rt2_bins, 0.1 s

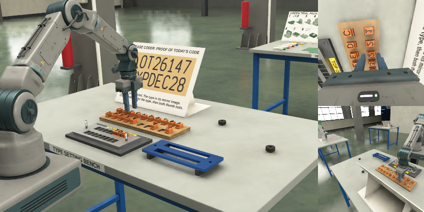R 679 48 53, 0 0 -100, 98 -20 0, 33. Base. Camera -609 -857 535, 82 49 -29, 50 -86 -5

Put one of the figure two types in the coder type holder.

0 128 128 127 128 128 128 179 128 128 128
